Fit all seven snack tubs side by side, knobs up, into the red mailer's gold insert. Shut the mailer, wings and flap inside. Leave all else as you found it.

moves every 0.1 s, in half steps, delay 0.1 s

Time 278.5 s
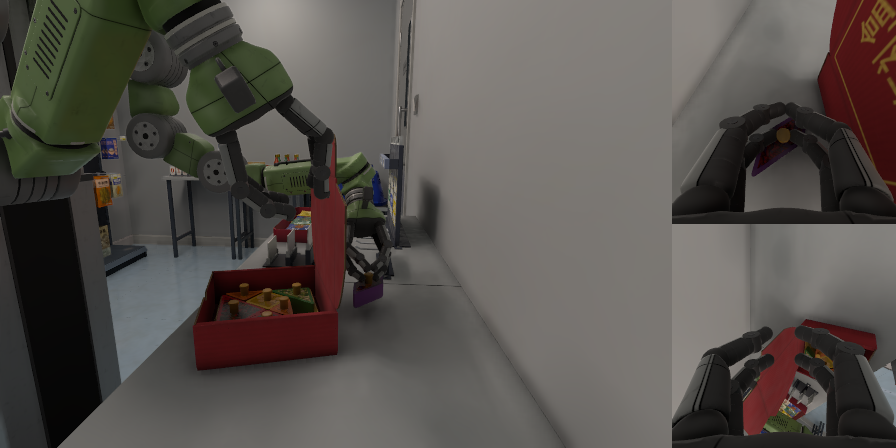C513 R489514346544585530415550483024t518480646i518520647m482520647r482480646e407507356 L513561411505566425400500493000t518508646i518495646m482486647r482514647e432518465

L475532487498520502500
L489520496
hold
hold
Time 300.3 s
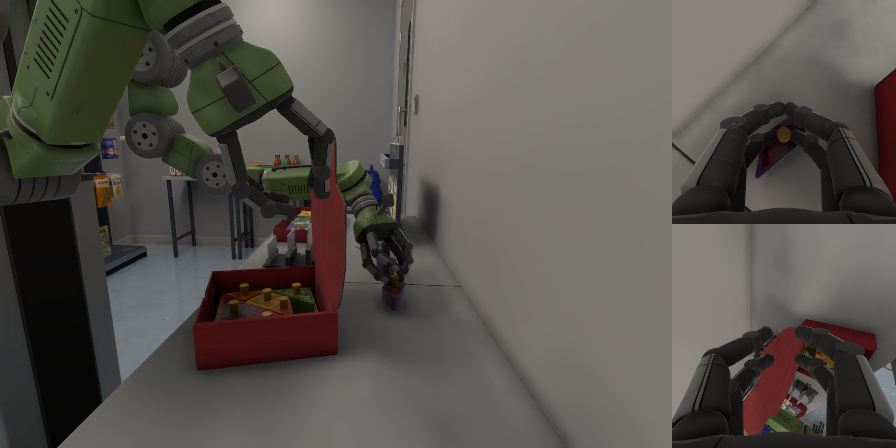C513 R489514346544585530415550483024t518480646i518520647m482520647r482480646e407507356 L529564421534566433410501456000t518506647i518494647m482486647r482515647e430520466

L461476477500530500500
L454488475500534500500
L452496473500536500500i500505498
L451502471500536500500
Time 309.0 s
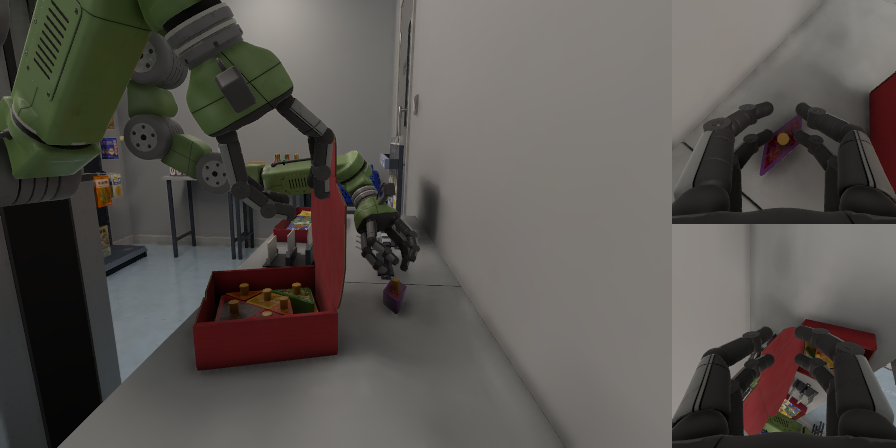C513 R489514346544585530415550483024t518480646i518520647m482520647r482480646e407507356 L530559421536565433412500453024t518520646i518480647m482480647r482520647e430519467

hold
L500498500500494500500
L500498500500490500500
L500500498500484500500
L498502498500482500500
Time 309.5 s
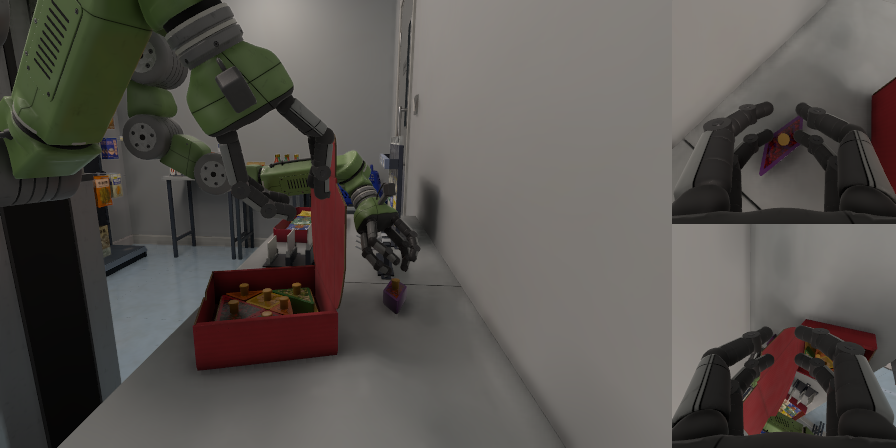C513 R489514346544585530415550483024t518480646i518520647m482520647r482480646e407507356 L530559421538566435413500450024t518520646i518480647m482480647r482520647e429520466

L498514498500486500500
L498526500
L498534502500498500500
L500528502
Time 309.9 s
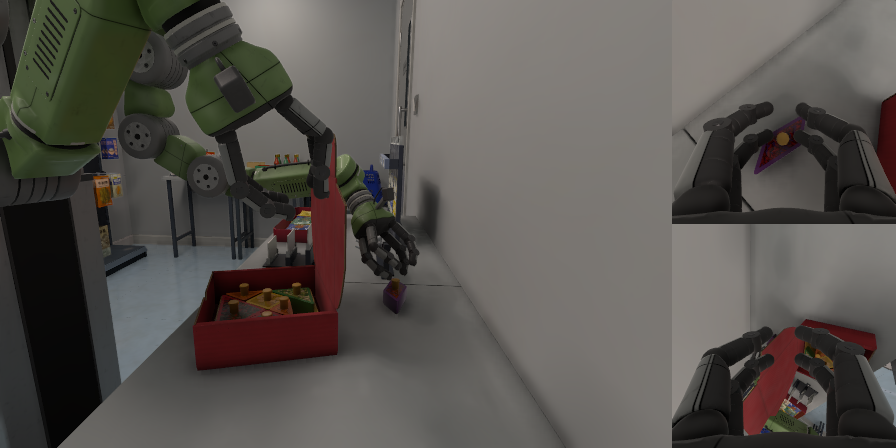C513 R489514346544585530415550483024t518480646i518520647m482520647r482480646e407507356 L530561421544566438418500442024t518520646i518480647m482480647r482520647e426521466

L498516500
hold
hold
hold
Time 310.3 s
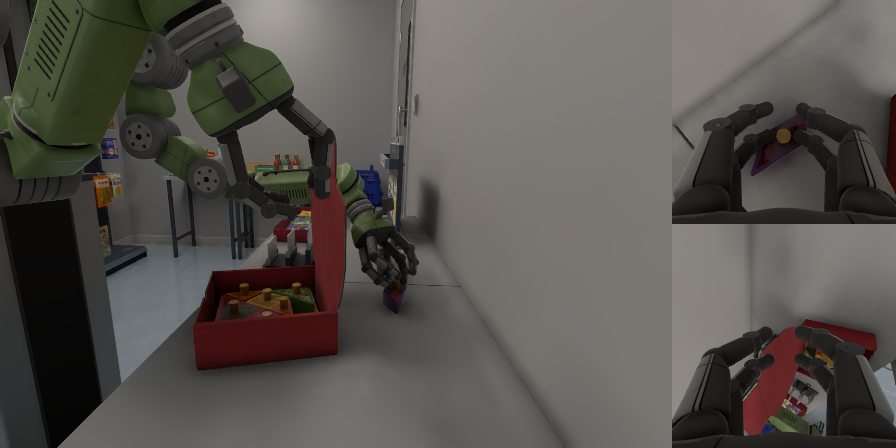C513 R490514346544585530415550483024t518480646i518520647m482520647r482480646e407507356 L530566421544566439419500442024t518520646i518480647m482480647r482520647e426522466

Lt500498500i500503500m500503500r500497500
Lt500496500i500505500m500505500r500495500
Lt500496500r500495500
Lt500496500i500505500m500505500r500495500
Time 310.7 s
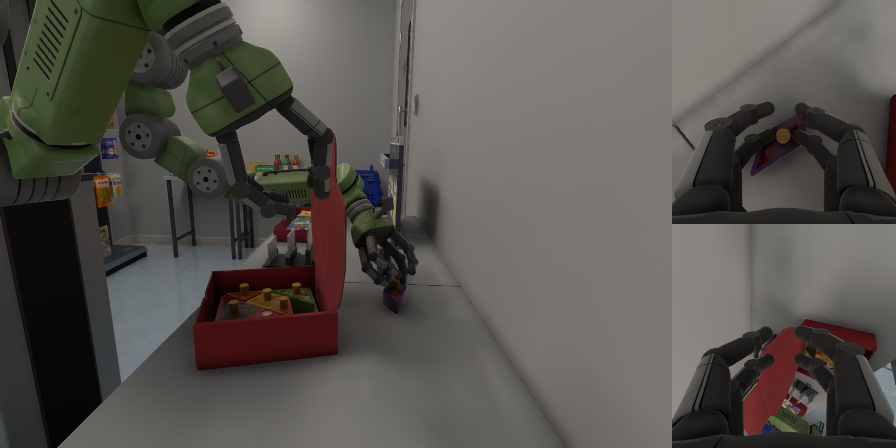C513 R489514346544585530415550483024t518480646i518520647m482520647r482480646e407507356 L530566421544566439419500442020t518518646i518482647m482482647r482518647e426522466

Lt500496500i500505500m500505500r500495500
Lt500496500i500505500m500505500r500494500
Lt500496500i500505500m500500499r500499499
Lt500496500i500505500m500500499r500500499
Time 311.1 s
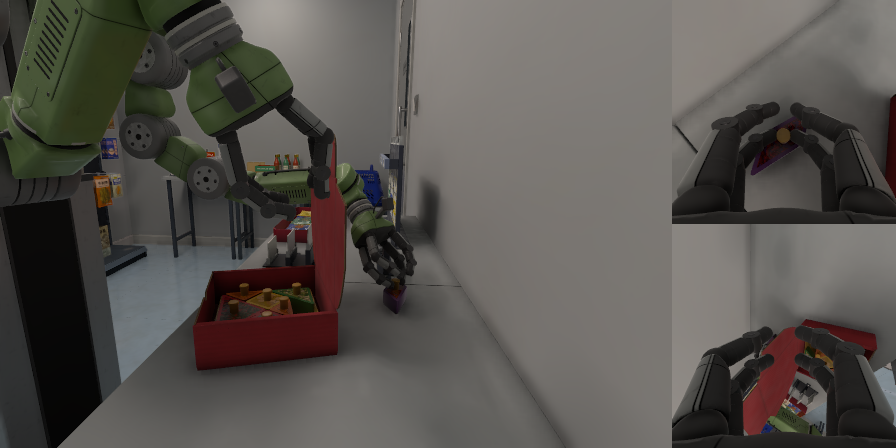C513 R489514346544585530415550483024t518480646i518520647m482520647r482480646e407507356 L530566421544566439419500442010t518513646i518488647m482485647r482515648e426522466

Lt500496500i500505500m500500499
Lt500496501i500505500
Lt500496501i500504500
Lt500495500
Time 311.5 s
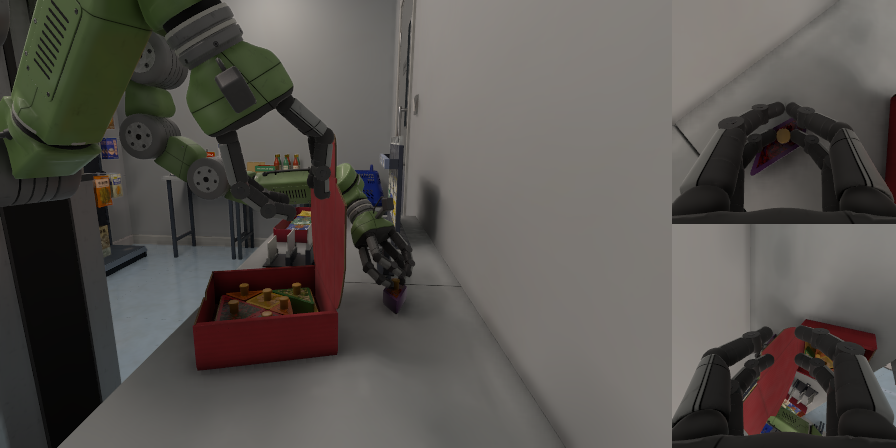C513 R489514346544585530415550483024t518480646i518520647m482520647r482480646e407507356 L530566421544566439419500442000t518509647i518493647m482484647r482515647e426522466

L498496500t500497498i500505497m500506498r500494498
L498484498500506500500i500506497
L491470496500516500500
L474464481500530500500
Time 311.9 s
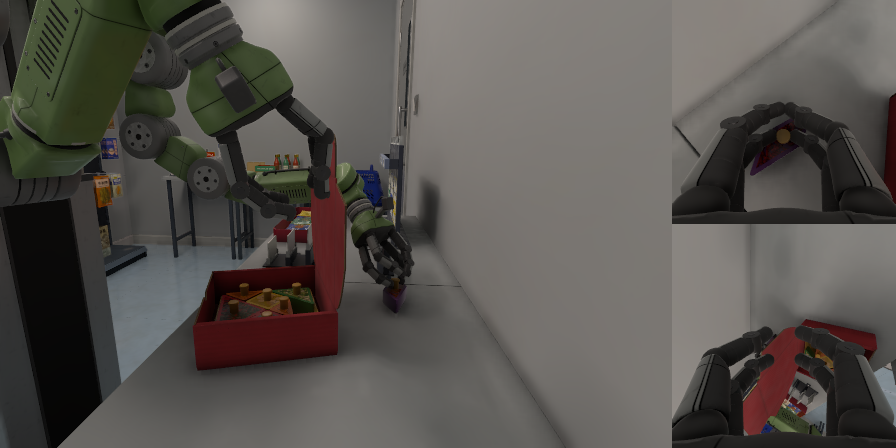C513 R489514346544585530415550483024t518480646i518520647m482520647r482480646e407507356 L530566421544566438418500442000t518507647i518494647m482485646r482515647e426522466

L454466464500544500500
L442478456500552500500
L439492459500556500500
L438508467500554500500
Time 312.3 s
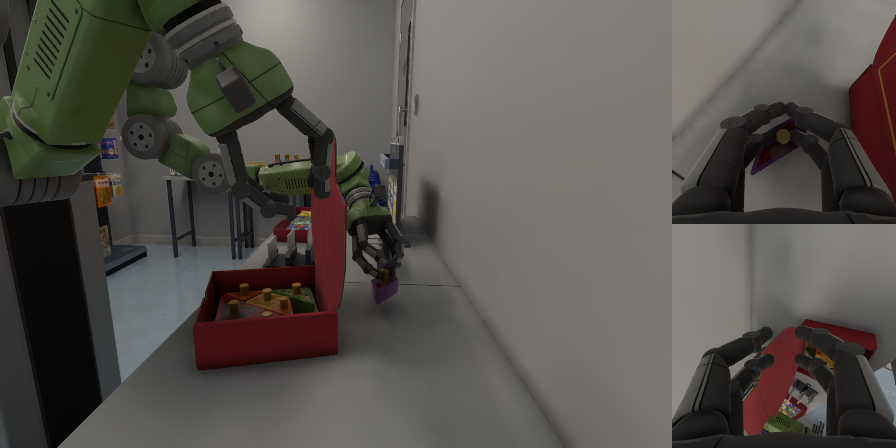C513 R489514346544585530415550483024t518480646i518520647m482520647r482480646e407507356 L522559414524566429405500468000t518508646i518495646m482485646r482514647e429519465

L440522475500550500500
L456532484500534502500
L476532493500518502500
L491520498
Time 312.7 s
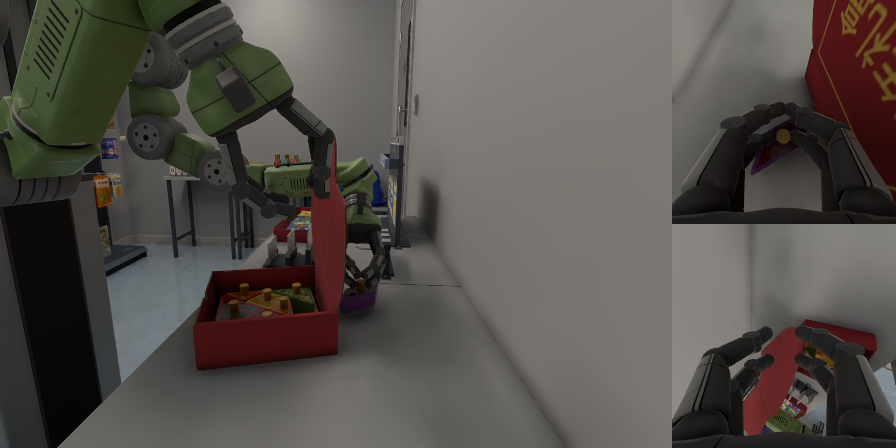C513 R489514346544585530415550483024t518480646i518520647m482520647r482480646e407507356 L510563409500566425400500500000t518508646i518495646m482485646r482514647e433518464

hold
L498498500
hold
hold
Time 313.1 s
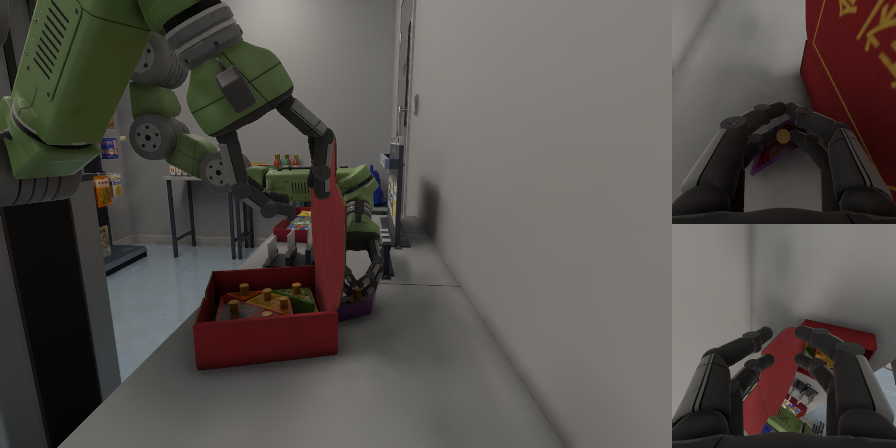C513 R489514346544585530415550483024t518480646i518520647m482520647r482480646e407507356 L509566408498566425400500503000t518508646i518495646m482485646r482514647e434518464

hold
hold
Lt500498498i500504498
Lt500502499i500499499m500502499r500498499
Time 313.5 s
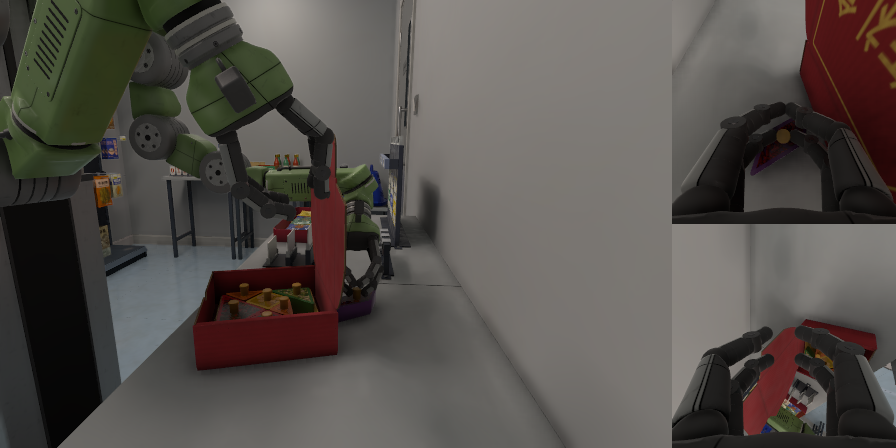C513 R489514346544585530415550483024t518480646i518520647m482520647r482480646e407507356 L509566408498566425400500503000t518508646i518495646m482485646r482514647e434518464

Lt500508500i500491500m500498500r500502500
Lt500512501i500485501m500495500r500505500
Li500487501m500495500r500505500
Lr500504500
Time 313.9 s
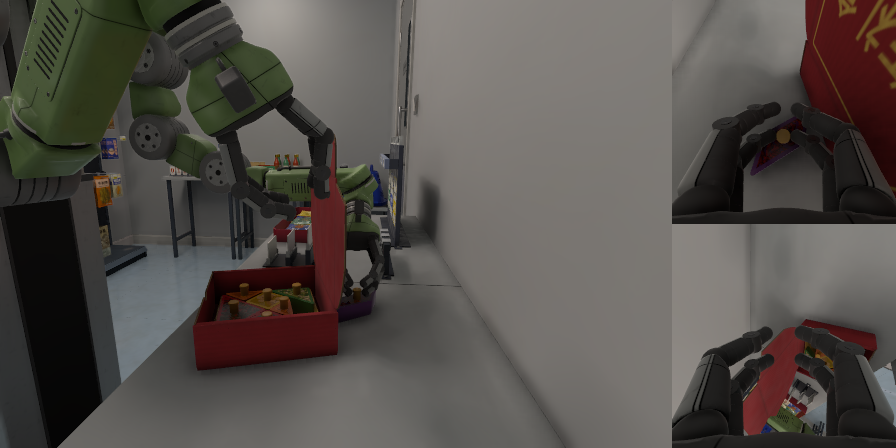C513 R489514346544585530415550483024t518480646i518520647m482520647r482480646e407507356 L509566408498566425400500503016t518517647i518486647m482482646r482517647e434518464

hold
hold
L498496500
L498486500
L500472500
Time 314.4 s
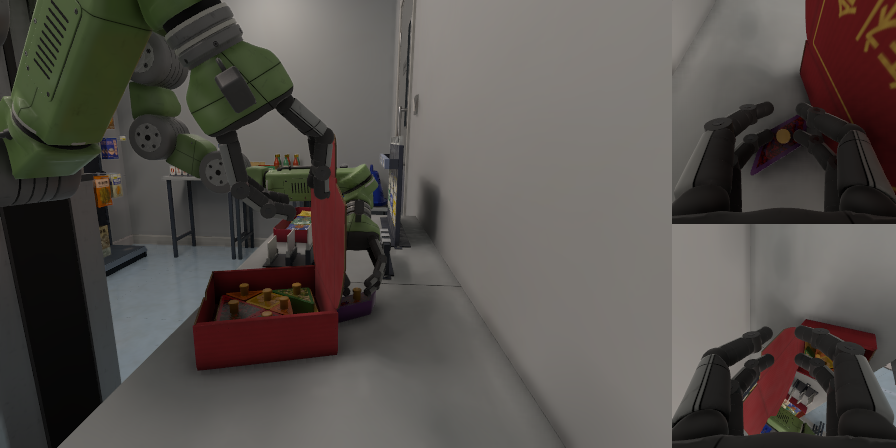C513 R489514346544585530415550483024t518480646i518520647m482520647r482480646e407507356 L509566408498566425400500503024t518520647i518480647m482480646r482520647e434518464

L508458498
L514454497498500500500
L504464501
L491482504
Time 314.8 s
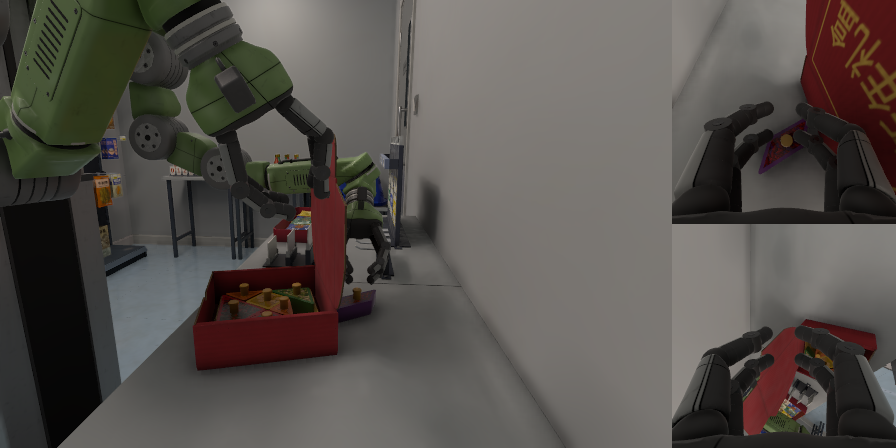C513 R489514346544585530415550483024t518480646i518520647m482520647r482480646e407507356 L511559408498566425400500503024t518520647i518480647m482479646r482520647e435516464

L485504505
L490518502
L494516501
L498506500
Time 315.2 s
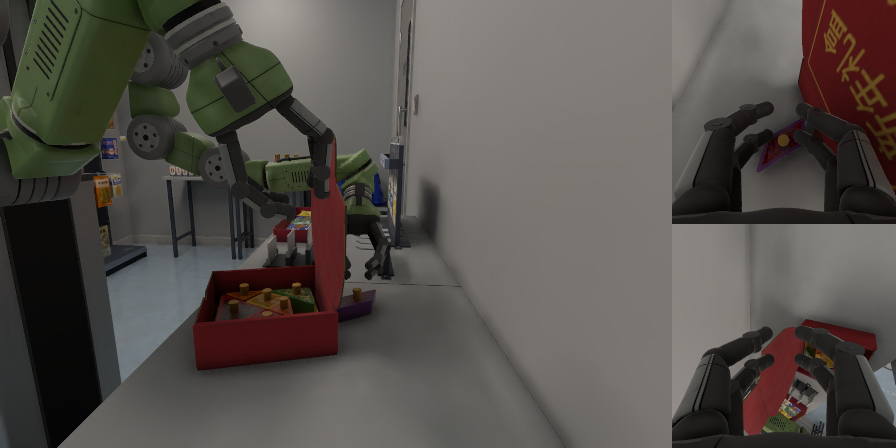C513 R489514346544585530415550483024t518480646i518520647m482520647r482480646e407507356 L509558409498566425400500503024t518520647i518480647m482479646r482520647e434516464

hold
hold
L498512502
L498526502
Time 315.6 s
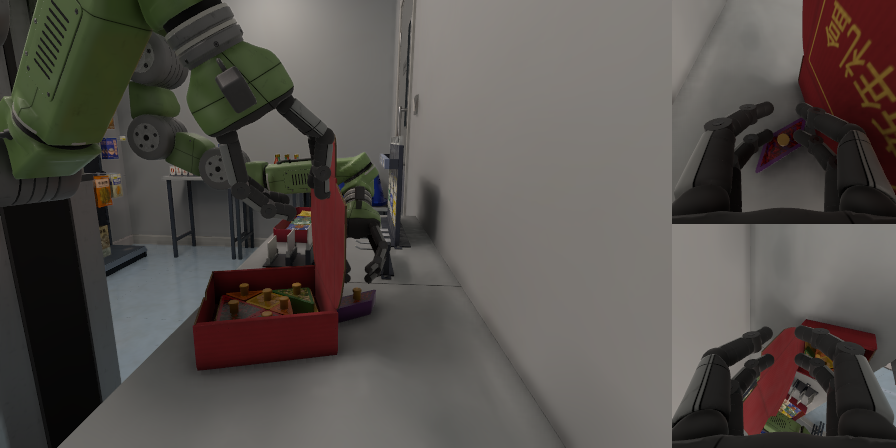C513 R489514346544585530415550483024t518480646i518520647m482520647r482480646e407507356 L509559408497565424400500503024t518520647i518480647m482479646r482520647e434516464

L498534502
L498530502
L498516500500500498500
L498504500
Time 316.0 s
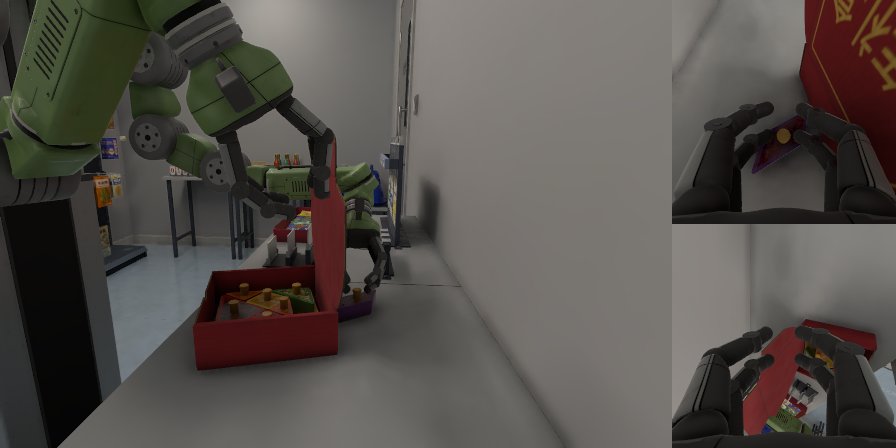C513 R489514346544585530415550483024t518480646i518520647m482520647r482480646e407507356 L509566409497565424400499503024t518520647i518480647m482479646r482520647e434518464

hold
hold
Lt500494500i500506500m500505500r500495500
hold
Lt500494500r500495500
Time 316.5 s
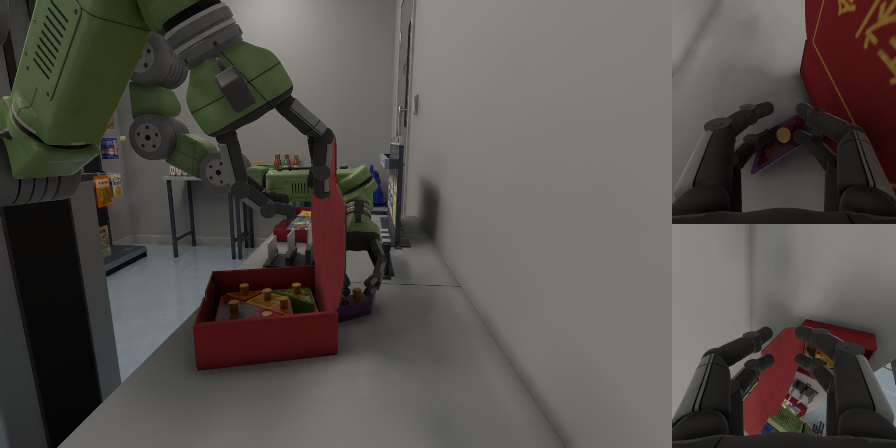C513 R489514346544585530415550483024t518480646i518520647m482520647r482480646e407507356 L509566409498565424400500503022t518519647i518481647m482480646r482519647e434518464

Lt500494500i500506500m500505500r500495500
Lt500494500i500506500m500505500r500495500
Lt500494500i500506500m500501500r500499500
Lt500494500i500506500
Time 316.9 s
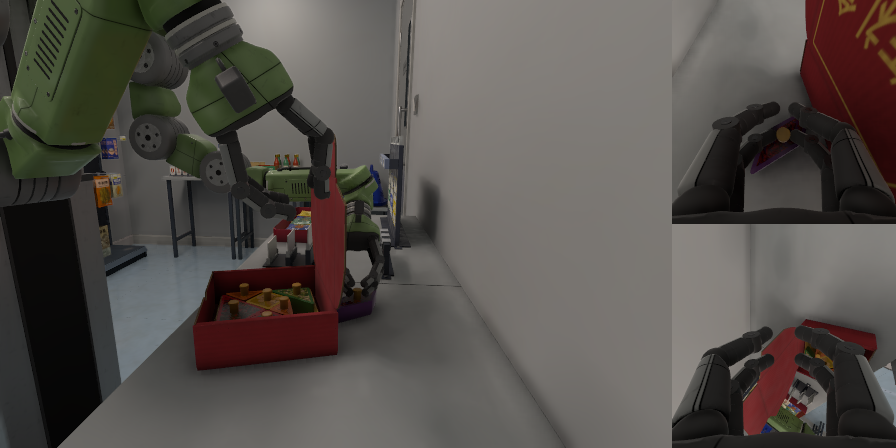C513 R489514346544585530415550483024t518480646i518520647m482520647r482480646e407507356 L509566409498565424400500503007t518511647i518488647m482485647r482515647e434518464

Lt500497499i500504499m500502499r500497499
L500490502500498500500t500497498i500505497m500508497r500492497
L505474505500492500500t500496497i500507496m500511496r500489496
L517464513500478500500r500489496
